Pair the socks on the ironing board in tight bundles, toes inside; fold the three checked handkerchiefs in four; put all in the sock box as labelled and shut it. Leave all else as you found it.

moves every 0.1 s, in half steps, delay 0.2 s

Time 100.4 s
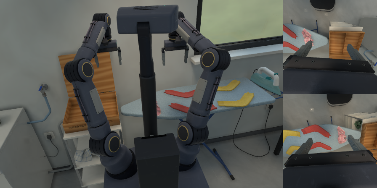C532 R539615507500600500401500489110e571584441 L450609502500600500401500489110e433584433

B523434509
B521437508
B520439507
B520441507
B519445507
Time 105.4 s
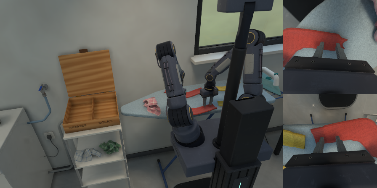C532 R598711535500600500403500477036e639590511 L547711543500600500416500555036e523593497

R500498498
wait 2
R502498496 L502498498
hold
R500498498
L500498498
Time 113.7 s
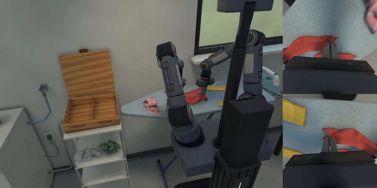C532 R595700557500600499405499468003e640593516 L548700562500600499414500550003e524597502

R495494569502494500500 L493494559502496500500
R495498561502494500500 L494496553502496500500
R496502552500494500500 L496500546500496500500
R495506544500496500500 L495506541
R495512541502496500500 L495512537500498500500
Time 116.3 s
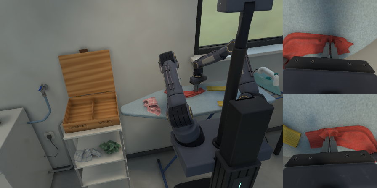C532 R591714587500600500410500457003e632611536 L545714588500600500410500544003e528616522

R506500502500500500507 L494500500500500500507
R508500501 L494500502
R508500501500500500508 L494500502500500500506
R508500501 L492498501
R508500501502500500505 L492498501500500500505
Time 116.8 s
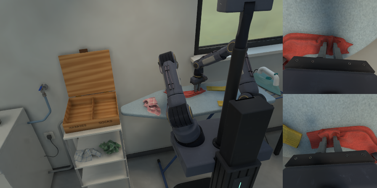C532 R593715587500600499410500457025e633611537 L544715588500600500410500544025e527617522

R508500501 L492498503
R506500502500500500506 L494500500500500500506
R504500502 L496500500
R502498500
hold
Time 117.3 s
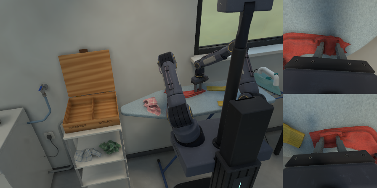C532 R594715588500600500410500457036e633611537 L542715589500600500410500544036e527618522

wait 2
L500498498
R500492498 L500492498
R502484498 L498482498
R502468498 L498468498
R502458498 L498458498
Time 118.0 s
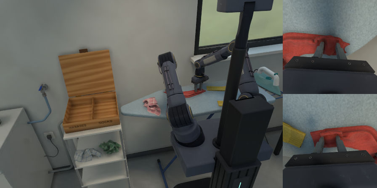C532 R595714589500600500410500456036e634611537 L542714589500600499410500544036e526618522

R500446498 L500446496
R502444498 L500444496
R502462498 L500462498
hold
hold
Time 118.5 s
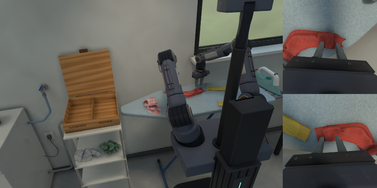C532 R595702588500600500410500456036e635606533 L541702589500600500410500544036e526613519

hold
hold
hold
L498498496
hold
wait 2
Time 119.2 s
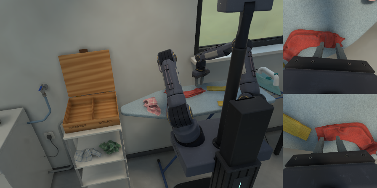C532 R595702589500600500410500456036e636606532 L541702589500600500410500544036e526612518

R519478488500490500500 L492502507500500496494
R538456477500480500500 L485506515498500494500
R548446472500476500500 L481508516498500494500
R550448472500476500500 L483510513498500494500
R550456474500478500500 L487512511497500492500
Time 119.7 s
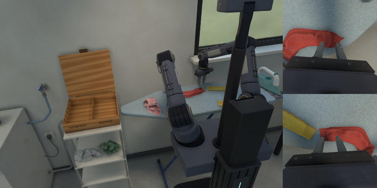C532 R600696586500600500414500448036e639603529 L539703591503600498411503544030e525614520

R552458476500476500500 L489514509497500492500
R554460476500472500500 L492516505498500496500
R554462476500468500500 L496516500
R556466478500466498500 L498520498500500498500
R558468477500466498500 L496524500
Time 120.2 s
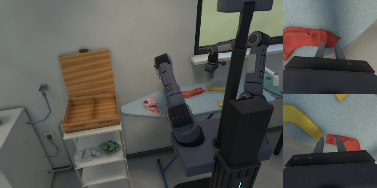C532 R616684579500600500432500427036e652595516 L536707594508600496411509544030e522621523

R560468477500466500500 L496526500
R559472479500468500500 L498524498500500500500
R537482487500480500500 L500516496
R513494493 L500506498
hold
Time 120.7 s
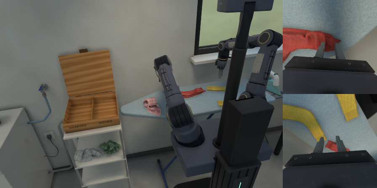C532 R630677574500600501454500411036e660591506 L536713594509600496411510544030e521624525

hold
hold
L500500498
L500504498
L500506498
L500504496
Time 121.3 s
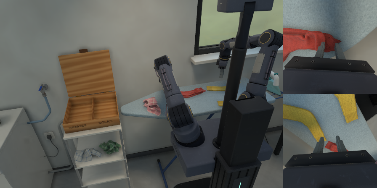C532 R630677574500600500454500411036e660591506 L536714594509600496411510544030e521624525

L500504496
L500504498
L500506498
L500504498
L500504496
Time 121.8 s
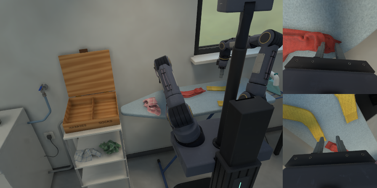C532 R630677574500600500454500411036e660591506 L536716594509600496411510544030e521625526

L500506498
hold
L500504496500500498494
hold
hold
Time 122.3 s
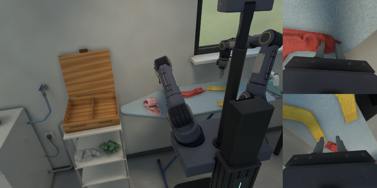C532 R630677574500600500454500411036e660591506 L536716594509600496411510544030e521625526

hold
L502504498498500500494
hold
L500504498500500500493
hold
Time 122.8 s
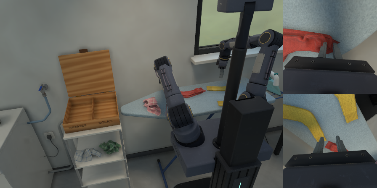C532 R630677574500600500454500411036e660591506 L536716594509599495411510544018e521625526

L500504496500500500496
hold
L498504498500500500495
hold
hold
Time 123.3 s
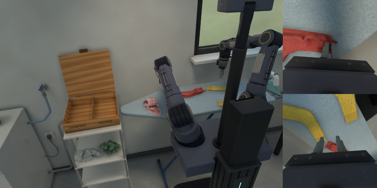C532 R630677574500600500454500411036e660591506 L536716594510599495411511544002e521626526

hold
L498506496
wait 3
L498492496502500506500
L500480496503500508500
L504472496505500510500
L508468493505500510500
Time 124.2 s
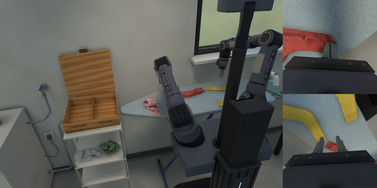C532 R630677574500600500454500411036e660591506 L536716594509600496411510544002e521625525

L509472491505500510500
L511476491505500510500
L513482491507500513500
L517484489510500519500
L523484486510500521500
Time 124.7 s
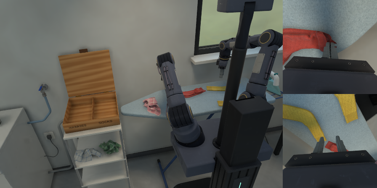C532 R630677574500600500454500411036e660591506 L539709593499600500410499544002e527617521

L527486486510500521500
L527488484512500521500
L527492484512500521500
R498498498 L527498484512500523500
L525504486512500523500
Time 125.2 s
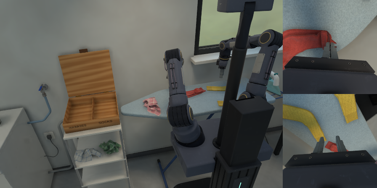C532 R630677574500600500454500411036e660591506 L544706590482598509412480543002e537611518

L525510486512500523500
L525514484512500523500
L523522484512500525500
L523524486512500523500
L513516491507500513500
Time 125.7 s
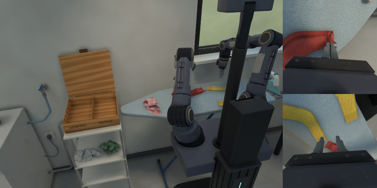C532 R630677574500600500454500411036e659591506 L552708586460589520420455540002e557610514

hold
hold
L498498498500500500500
L500498496
L506502494502500502500
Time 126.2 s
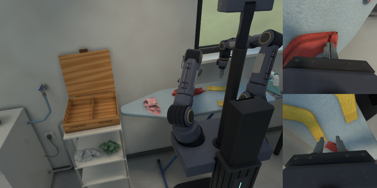C532 R630677574500600500454500411036e659591506 L554711585452585524424447537002e562612513

L510504493502500504500
L511506493502500504500
L510504493502500504500
L508504493502500504500
L506502494502500504514
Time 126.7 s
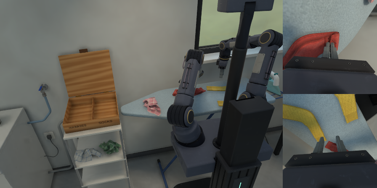C532 R630677574500600500454500411036e660591506 L556712584451583525425445537002e565612513

L504500494
L504498496
hold
hold
L500498496
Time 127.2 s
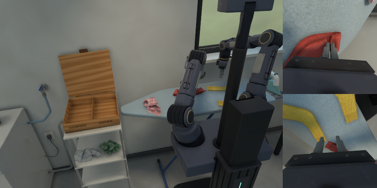C532 R630677574500600500454500411036e659591506 L558712583449582526427442536015e567613512

hold
L502496496
L502494496
L504490496498500494500
L506486496493500489500
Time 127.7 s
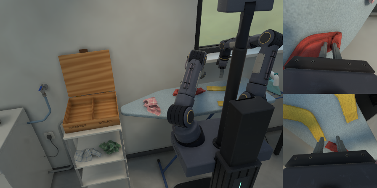C532 R630677574500600500454500411036e660591506 L559712583449582526427443536016e567613511

L506476494493500487500
L507470491493500487500
L508470493493500487500
L506474496493500485524
L500476498490500481500
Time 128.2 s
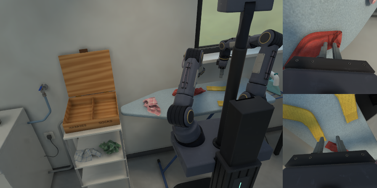C532 R630677574500600500454500411036e660591506 L561707582457588521421452539016e560608511

L494480500488500475500
L488484503488500473500
L484486503488500473500
L481486508486500473500
L477488510486500473500
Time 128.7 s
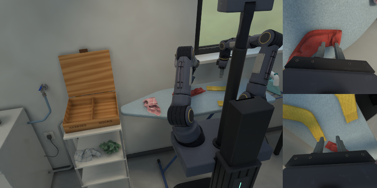C532 R630677574500600500454500411036e660591506 L560702582476596512414473543040e546606513

L471490510486500473500
L471492510488500475500
L481494508493498485500
hold
hold
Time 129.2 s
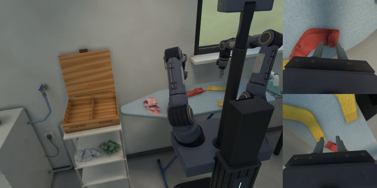C532 R630677574500600500454500411036e660591506 L554699585497600501410497545040e533609516

hold
L484516505498500494494
L473532510495502488500
L473536510495500486500
L482532505495500486500
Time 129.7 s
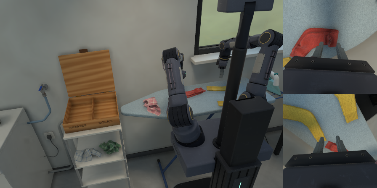C532 R630677574500600500454500411036e660591506 L552701586502600498410503544040e529612518

L490528503
L496526498498500496500
L502522498500500496500
L500520498500500496500
L498516498
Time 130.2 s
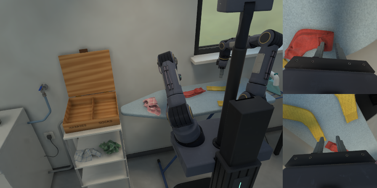C532 R630677574500600500454500411036e660591506 L549710588510599495411512544034e526618522

L500514498500500498500
L500508498
L500502498
hold
hold
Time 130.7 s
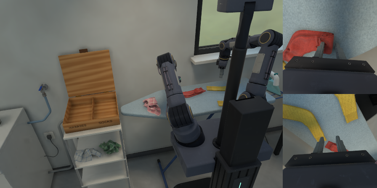C532 R630677574500600500454500411036e660591506 L549713588512599494411513544034e525619523

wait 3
L500500498
L500502498
L500504498
hold
hold
L500502498
hold
L500502498
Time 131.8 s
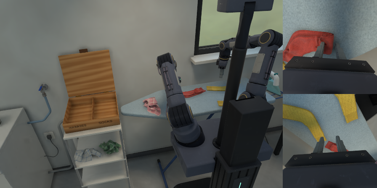C532 R630677574500600500454500411036e660591506 L549714588512599494411514544034e525620523

L500502498
L500504498
hold
hold
L500502498500500500494
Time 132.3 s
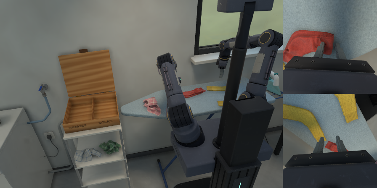C532 R630677574500600500454500411036e660591506 L549715588512599494411514544034e525620523

hold
L500504496
hold
L498502498500500500494
L498504498
hold
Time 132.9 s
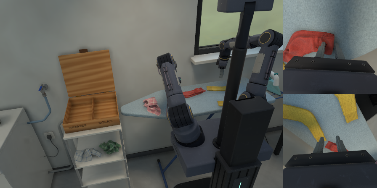C532 R630677574500600500454500411036e660591506 L549715588513599494411514544022e525620524

hold
L496504498500500502490
L496504498500500502490
L498504498500500502503
hold
L498504498500500500497
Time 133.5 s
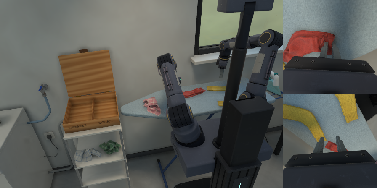C532 R630677574500600500454500411036e660591506 L549715588513599494412514544013e525620524

hold
hold
L498504498500500502493
hold
hold
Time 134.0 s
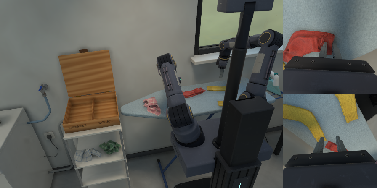C532 R630677574500600500454500411036e659591506 L549715588513599494412514544012e525621524

L498504496502500500497
hold
L496504498
hold
hold
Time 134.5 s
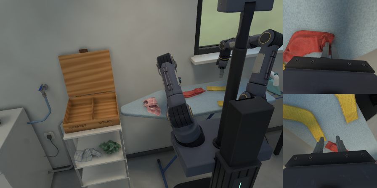C532 R630677574500600500454500411036e660591506 L549715588513599494412514545006e525620524

L496504498500498502490
hold
hold
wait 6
L498492496502498506500
L500480496505496510500
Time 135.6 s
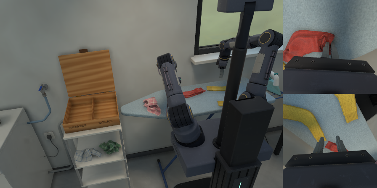C532 R630677574500600500454500411036e660591506 L549715588513599494411514544005e525620524

L504474494505494514500
L505472492505492514500
L509472491505492512500
L511476491505492512500
L515478489505486518500
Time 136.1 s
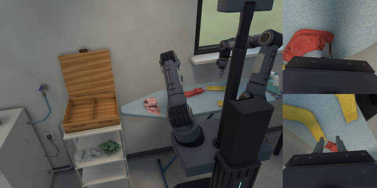C532 R630677574500600500454500411036e660591506 L550709587503600499408503539005e530614520

L521478486506480522500
L529480484506476526500
L533484481506474526500
L533488483506476526500
L531490488506476524500
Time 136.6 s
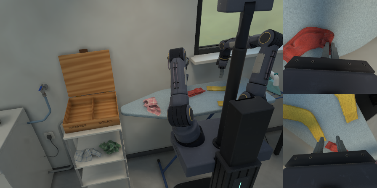C532 R630677574500600500454500411036e659591506 L557704583483599503404483522005e544609516

L531496490504476524500
L530500494502476522500
L528506494500476522500
L528510496500476522500
L526514496500476522500
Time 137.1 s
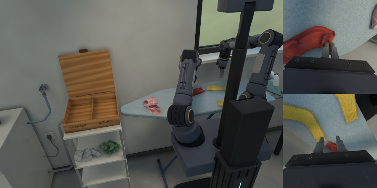C532 R630677574500600500454500411036e659591506 L565704582462593499407462500005e561615516

L526518498498476520500
L526522500498476520500
L524524500500478520500
L514516499501486514500
hold
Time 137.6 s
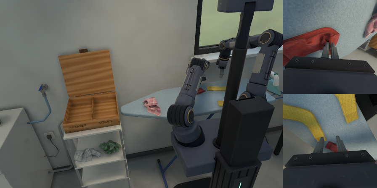C532 R630677574500600500454500411036e659591506 L573709582447584488418445482005e574633521

L498498496500500500500
hold
hold
L504502498500496500500
L508506497500494500500
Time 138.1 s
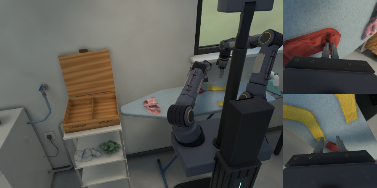C532 R630677574500600500454500411036e659591506 L573710582445582487420443481005e575635522

L510508497500494500500
L508506499500494500500
L506504500500494500500
L506502498500494502514
L504500498
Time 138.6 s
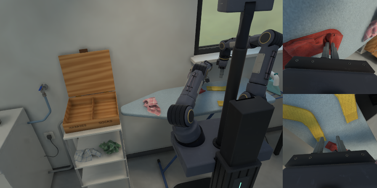C532 R630677574500600500454500411036e659591506 L576711582446582484421443477005e575641523

L502500498500498500500
hold
L500498498
hold
L500496498
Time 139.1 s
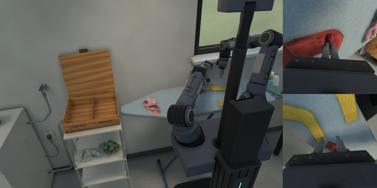C532 R630677574500600500454500411036e659591506 L577711582446582482422443476009e576643524

L500496498
L502496498
L504490498502502494500
L506482500505502486500
L508470501507502481500
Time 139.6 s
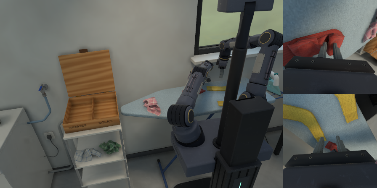C532 R630677574500600500454500411036e659591506 L578711582447583483421444476019e576642524

L510464501505504484500
L508462501505504484500
L504468500505502482521
L498474498506504477500
L492480497506506475500
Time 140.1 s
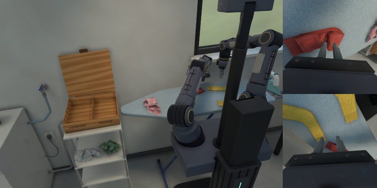C532 R630677574500600500454500411036e659591506 L580703583459590488413457476019e572632521

L484482495506506473500
L476484496506506471500
L467486493508504471500
L463486491508504471500
L459490489506506473500
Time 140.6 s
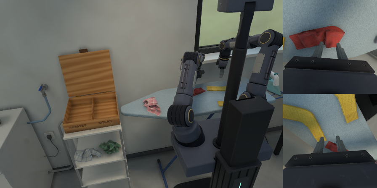C532 R630677574500600500454500411036e659591506 L576699583481598495404480478040e561617518

L457492491506506475500
L471494492503504484500
hold
L500500498500500498500
hold
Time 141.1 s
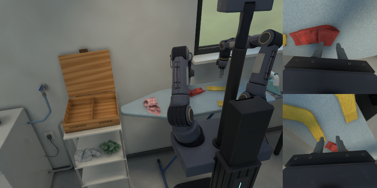C532 R630677574500600500454500411036e660591506 L568697581500600500402500482040e544606513

L498498498
hold
hold
R474508500500512500500 L477488482500504500500
R450518502500526500500 L455476467500510502500
R438522503500530498500 L443472460502512502500
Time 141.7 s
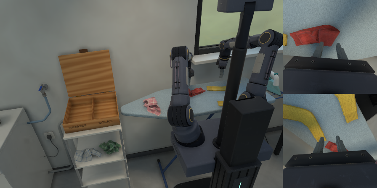C532 R630677574500600500453500412036e659592507 L567697581501600500402501482040e542605512

R438522503500532498500 L445472460500512500500
R438522503500532500500e475514536 L445474460500510500500
R436522503500532500500 L447476462500512500500
R436522503500532500500 L447476462500512502500
R436522505502532500500 L449478462500512502500
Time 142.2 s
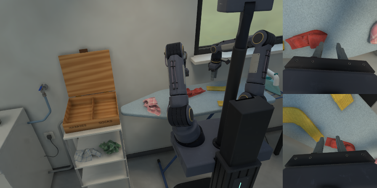C532 R616682576501600500433500426036e653594514 L555690572500600500400500491040e534597504

R434520505502532500500 L447480460500510500500
R428518506502532498500 L445480458498510500500
R422518506502534498500 L440478457498510500500
R422518508502534496500 L440480457500508500500
R422518508502532496500 L442480456500508500500
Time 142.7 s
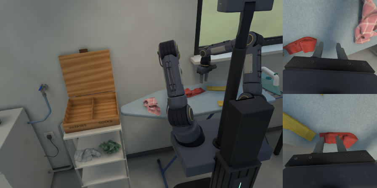C532 R596689578502600500412502452036e639598523 L539685561500600500400500503040e523590491

R424518508502532498500 L445482458498510500500
R430518507502532498500 L451484462498510502500
R436520505502534496500 L457486467500510502500
R448522502502532496500 L470490476500508500500
R458526501502532498500 L479494484500508500500
